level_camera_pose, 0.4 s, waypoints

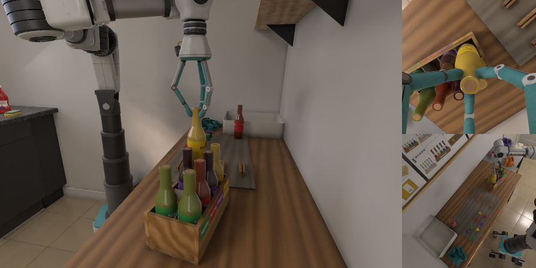R -12 132 611, 2 100 0, 99 -2 16, 20, tips 0 -15 198, 15 9 199, -15 10 199. Base. Camera 427, 0 30 95, 100 -1 0
R497533403502600500599498516020t500500500i500500500m500500500 B500500500

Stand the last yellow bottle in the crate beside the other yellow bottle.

R497544403500600500599500516023t500524491i465481483m535480481 B500499500
